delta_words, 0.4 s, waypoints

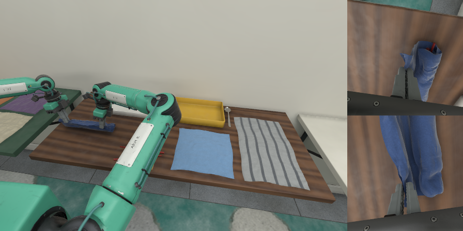R -347 633 703, -21 98 -5, 10 7 99, 6. L -541 625 727, 20 97 -11, 18 8 98, 2. Base. Camera 698, 2 62 78, 100 -4 0

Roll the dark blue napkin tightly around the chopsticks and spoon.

R right 3 up 2 away 38 tipnear 7 cw 1 tipleft 1 open 1 L right 4 up 2 away 43 tipnear 7 ccw 1 tipleft 2 close 2
